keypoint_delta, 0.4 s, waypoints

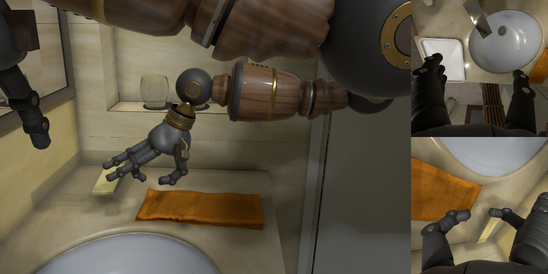R -120 362 722, -42 91 -1, -82 -38 -43, 30, tips 0 -24 128, 23 102 130, 0 23 131, -23 101 131. L -189 132 304, 0 100 0, 9 0 100, 126, tips 0 76 145, 23 -74 147, 0 -74 147, -23 -74 147. Camera 445, 0 33 94, 100 0 0

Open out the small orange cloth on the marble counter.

R510500499510502517530515474t500500500i500501499m500500500r500502498 L500500500
